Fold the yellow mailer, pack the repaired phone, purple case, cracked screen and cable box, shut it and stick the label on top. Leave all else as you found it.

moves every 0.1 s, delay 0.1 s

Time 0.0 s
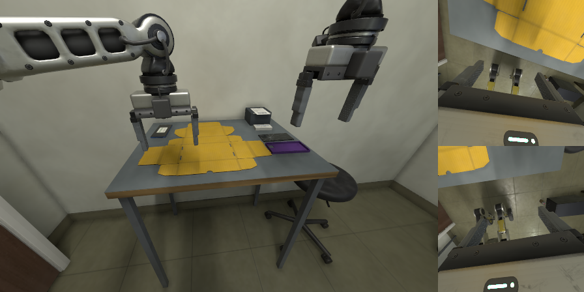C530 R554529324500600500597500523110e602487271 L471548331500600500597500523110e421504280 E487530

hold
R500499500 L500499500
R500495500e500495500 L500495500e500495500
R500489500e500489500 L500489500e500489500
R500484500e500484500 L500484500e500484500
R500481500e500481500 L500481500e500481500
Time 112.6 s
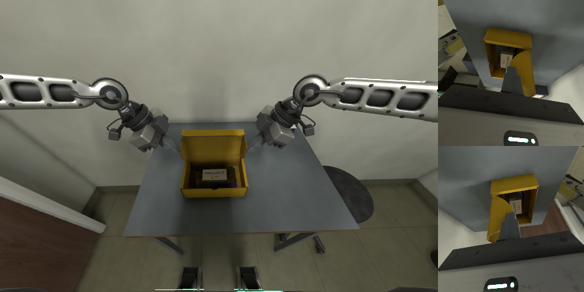C548 R526589326454589499514506401000e609529286 L467589324546589502508494599000e389517280 E500548

R526494521515471500500 L473495519514530501500e493506493
R523492519514471500500 L476491517514528501500e496501495
R514494511509482500500 L486493510509518500500
L495498504
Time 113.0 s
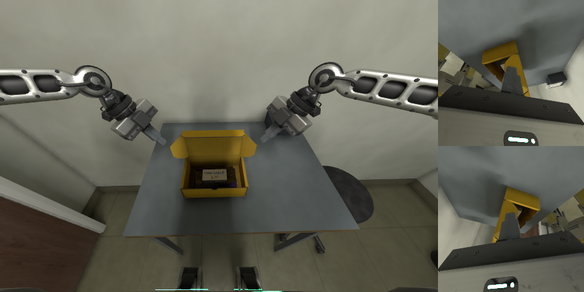C548 R537586334455589498552525418000e612531283 L456586331546589501546475585000e386520277 E500548

R500499500500499500500
hold
R500500500
R499500500501498501540 L501499500501502499540
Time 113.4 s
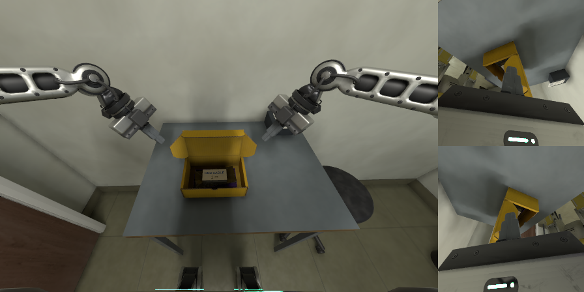C548 R537585334455589498554526420000e612531283 L455586331546589501548474584000e385520277 E500548

R495496502505489506540 L506496501506511494540
R490492503510479512540 L510492503511521489540
R487491502512474515531 L512490503512526486528
R487490502512473516500e497509503 L512490503512527485500
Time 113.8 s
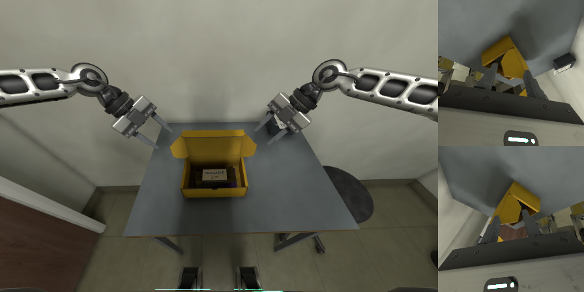C548 R534583335445583496565540436061e612533283 L458583332556583499561460568067e385523276 E500548

R488491502512473515500 L512491503513527485500
R488493501511475514500 L512494502513525487500
R484500500507484509500 L516500501508516491500
R481506500503493504500 L520506501503507496500
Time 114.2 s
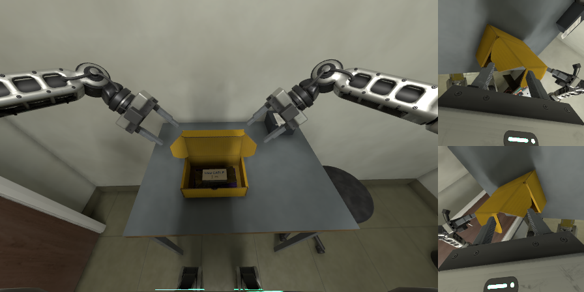C548 R529580335431571485572563471068e610537285 L464580333569571489570437533068e386529279 E500548

R487506500 L513506501501502499500
R496503500 L504503500
hold
hold
hold
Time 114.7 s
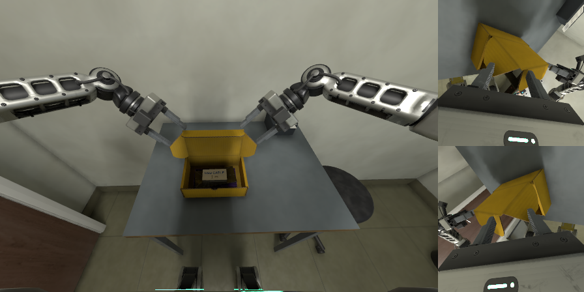C548 R524582335431570484572565474068e607540288 L468582333570570488570435530068e389531282 E500548

R494501497499501499500e500499500 L506500498499499501500e502494503
R488502494498503498500e497498503 L513501495497497503500
R485502494496505498500 L516502494495496502500
R484502494495505498500 L516503495495495502500
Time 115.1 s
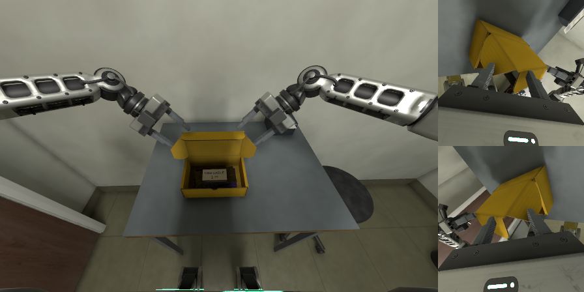C548 R521582334432571484572563470068e606539288 L472583332569571488571438534068e390529283 E500548

R484503495497503495500 L516503496497497505500
R485503496500500492500 L516502498500500508500
R490502495502498493500 L511503496502502506500
R495503492503496497500 L505504492503504503500
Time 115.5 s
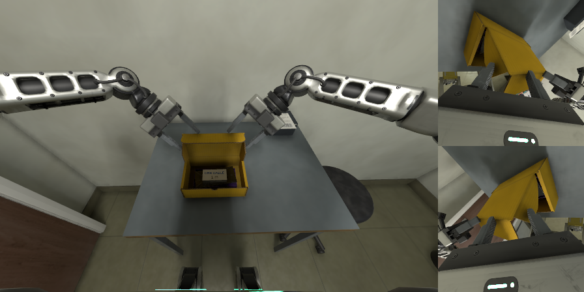C548 R515583332436576484575556466068e603538292 L478584331564576487574444538068e394527287 E500548

R498505487505494503500 L502506486505506498500
R499508483506493507500 L502509482507508494497
R500511479508491507500 L502513478508510494490
R500514476510489506500 L501516475509511495500
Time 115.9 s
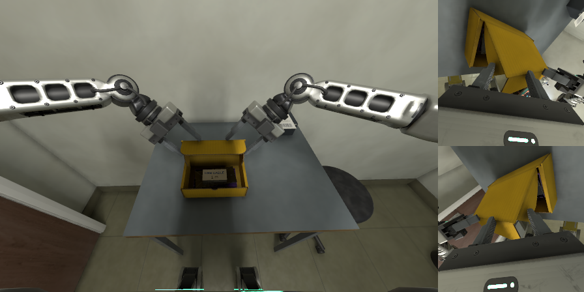C548 R514586325436575484576561478068e605539290 L479586324566574488575438525060e391528285 E500548

R499518476510488503500 L500521475510512498509
R498521476510488500500e505505494 L501523477510512501500
R498523478509488497500e502502498 L502524479509511504500
R498521482508489495500 L502523482508510506500
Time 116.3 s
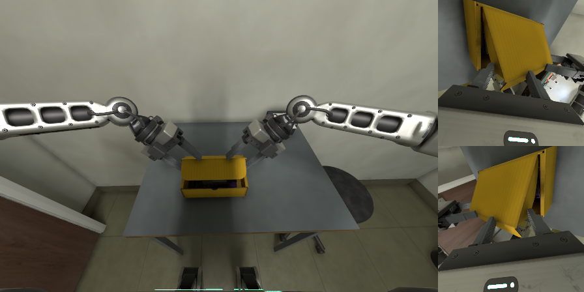C548 R514594315437576485577564502068e609542285 L480594314564576487576435502069e388532281 E500548

R498513489505493496500 L502515490505507504497
L501506496
L501502499500501500496
hold
